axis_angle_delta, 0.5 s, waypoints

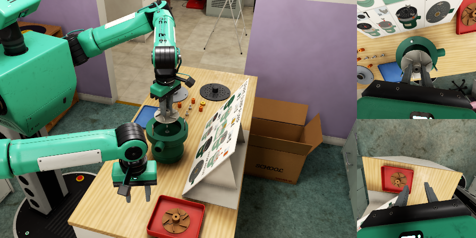R 687 -216 179, 1 0 -100, -86 -50 -1, 42. L 593 126 220, 0 1 -100, -19 -98 -1, 23. Base. Camera 1014 -631 873, -34 70 -63, 90 45 1

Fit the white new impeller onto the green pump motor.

right position: 0.0 0.0 0.0
left position: 0.0 -0.1 -4.3; rotation: -0.35 -0.94 0.02 0.6; gripper: 0.0
base: 0.0 0.0 0.0
